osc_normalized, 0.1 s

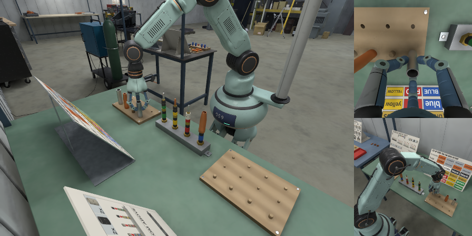R 450 -227 72, 1 0 -100, 49 87 0, 20, tips 0 -19 147, 15 9 147, -15 9 146. Base. Camera 833 404 496, -59 -58 -56, -71 70 2

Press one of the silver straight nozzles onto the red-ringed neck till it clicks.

[0.001, 0.001, 0.016, 0.000, 0.000, 0.000, 0.94, 0.000, 0.000, 0.000, 0.000, 0.000, 0.000, 0.000, 0.000, 0.000, 0.000, 0.000, 0.000]
